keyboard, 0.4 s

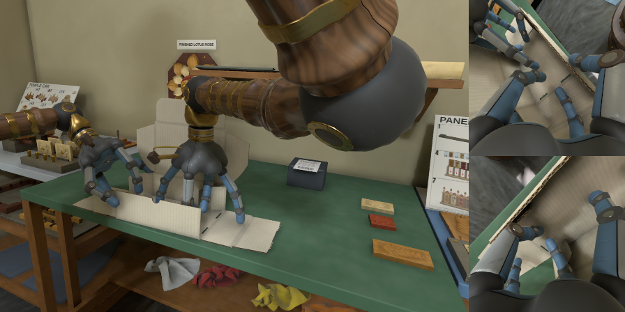R -76 326 658, -3 100 4, 31 -3 95, 17, tips 0 -22 179, 110 0 179, -6 15 181, -110 0 179. L -252 309 706, 72 63 -29, -39 1 -92, 150, tips 0 69 176, 15 0 178, 1 -101 179, -38 2 176. Base. Camera 360, 1 27 96, 100 -4 0

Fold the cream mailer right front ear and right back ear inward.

R> z5 thumb 0 -1 0 L> x12 thumb 0 7 0 ring 0 -6 0
